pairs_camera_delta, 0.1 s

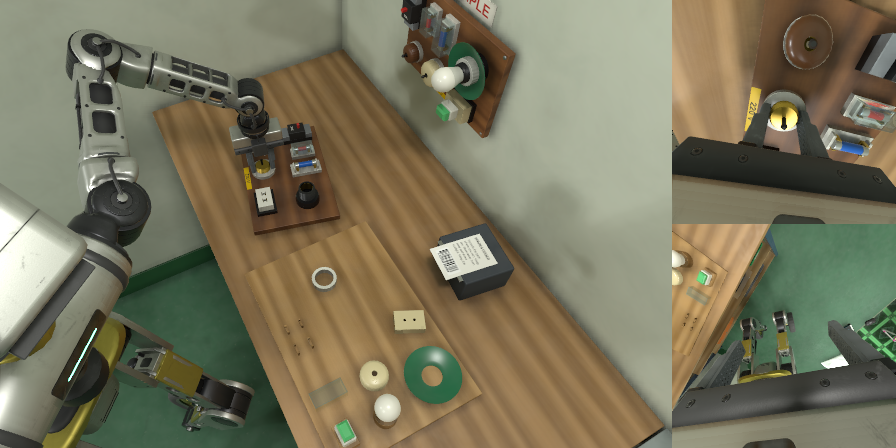R -147 355 488, 1 57 82, -22 80 -55, 110. L -178 -143 1188, 1 57 82, 96 -24 15, 35. Base. Camera 933, -1 -57 -82

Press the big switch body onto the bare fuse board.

R: position x=+0 y=-1 z=+1 rotation rx=+0.0 ry=+0.0 rz=+0.0 | L: position x=+0 y=+5 z=+7 rotation rx=-0.1 ry=+0.1 rz=+0.2 grip=-4 | base forward=+0 left=+0 turn_left=+0.0
